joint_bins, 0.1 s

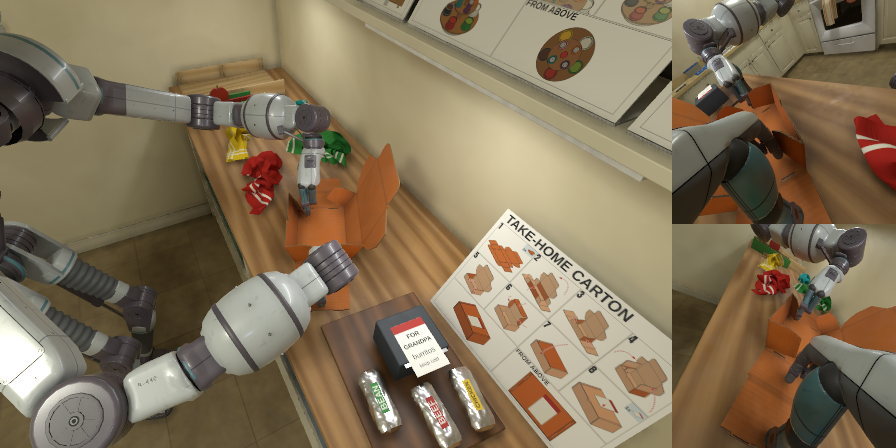R joints 80 38 -55 84 92 -76 -55, 755 -138 882, 0 0 -100, 2 100 0, 49, tips 21 10 153, 21 105 154, 8 54 91. L joints 74 40 -45 89 87 -85 -55, 724 187 894, 0 6 -100, 2 100 6, 50, tips 21 -9 154, 21 -105 154, 9 -54 93. Torso joints 462. Base. Camera 748 -695 1659, 5 71 -70, 100 -6 2

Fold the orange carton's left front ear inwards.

128 128 128 127 128 128 127 102 128 128 128 128 128 128 128 128 128 128 128 128 128 128 128 128 108 128 128 128 128 128 128 128 128 128 128 128 128 128
